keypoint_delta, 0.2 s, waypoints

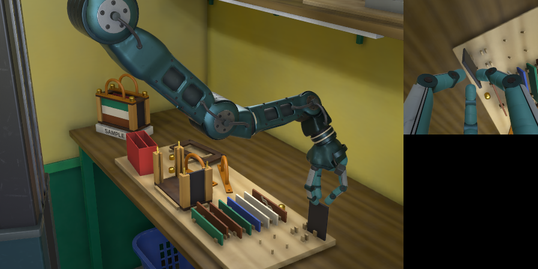R 300 681 1184, -6 100 -4, -91 -4 41, 20, tips 0 -18 152, 16 9 152, -16 9 152. Base. Camera 813, 0 39 92, 100 1 0

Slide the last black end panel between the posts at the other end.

R500516500494500503506500497t500505500i496498500m503498500 B500500500
